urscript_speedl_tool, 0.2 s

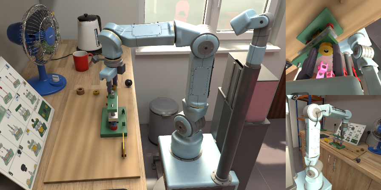R -105 510 860, 0 100 0, 36 0 93, 35. Base. Camera 664, 1 54 84, 100 -1 0

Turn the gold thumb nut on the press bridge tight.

speedl(in_tool([0.033, 0.027, -0.091, 0.00, 0.00, -0.99]), a=5)
rq_move(134)
set_base([0.000, 0.000, 0.00])
